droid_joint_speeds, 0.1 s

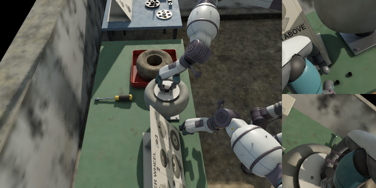R joints 120 30 -100 107 50 -76 88, 763 10 200, 1 0 -100, 100 -5 1, 19, tips 21 38 153, 33 78 155, 8 76 154. L joints 89 59 -89 123 29 -61 83, 638 172 33, 0 -14 -99, -100 -2 0, 6, tips 24 -40 133, 27 -77 135, 8 -54 93. Torso joints 425. Base. Camera 836 691 1043, 6 -60 -80, -100 -3 -4

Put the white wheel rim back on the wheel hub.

[0.03, -0.01, -0.07, 0.00, 0.00, 0.04, 0.05, 0.97, 0.000, 0.000, 0.000, 0.000, 0.000, 0.000, 0.000, 0.000, 0.000, 0.00, 0.00, 0.00, 0.00, 0.00, 0.00, 0.00, 0.95, 0.000, 0.000, 0.000, 0.000, 0.000, 0.000, 0.000, 0.000, 0.000, 0.001, 0.000, 0.000, 0.00]
